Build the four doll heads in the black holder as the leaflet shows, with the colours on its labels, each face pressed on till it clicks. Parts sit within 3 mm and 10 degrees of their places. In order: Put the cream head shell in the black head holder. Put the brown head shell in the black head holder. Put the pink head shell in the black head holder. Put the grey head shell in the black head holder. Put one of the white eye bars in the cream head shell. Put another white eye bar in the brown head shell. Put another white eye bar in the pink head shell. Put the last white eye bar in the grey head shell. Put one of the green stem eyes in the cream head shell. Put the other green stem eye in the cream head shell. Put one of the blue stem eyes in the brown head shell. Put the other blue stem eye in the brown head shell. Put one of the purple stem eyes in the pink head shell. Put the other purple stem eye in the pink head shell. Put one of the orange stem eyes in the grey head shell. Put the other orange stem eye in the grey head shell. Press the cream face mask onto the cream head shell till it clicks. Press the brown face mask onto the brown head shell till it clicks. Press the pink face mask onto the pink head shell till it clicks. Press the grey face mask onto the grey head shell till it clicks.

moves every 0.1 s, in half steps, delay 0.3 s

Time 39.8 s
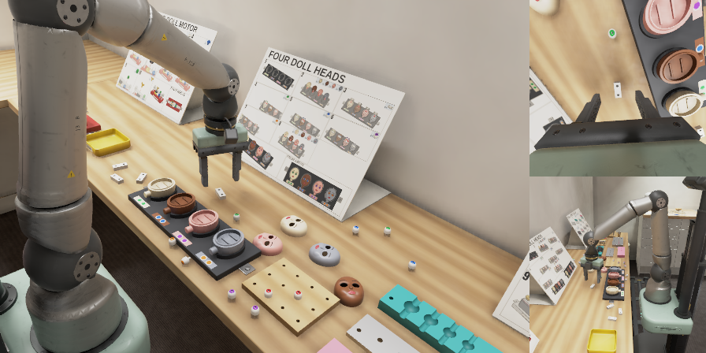C531 R480627462500600500409500458063e433523399

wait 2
R500500500500500500460
R500500500500500500460
R500500500500500500460
hold
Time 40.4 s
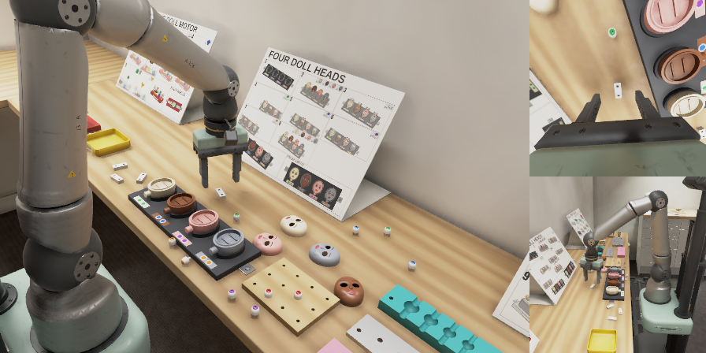C531 R480628462500600500409500458063e433523399

hold
hold
R500510500
R500526500
R500534500500498500500
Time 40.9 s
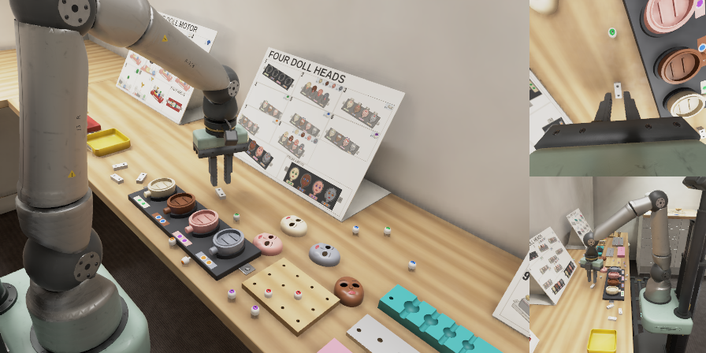C531 R480628462500600500409500458021e433523399

R499528497
R501516498
R500508500
hold
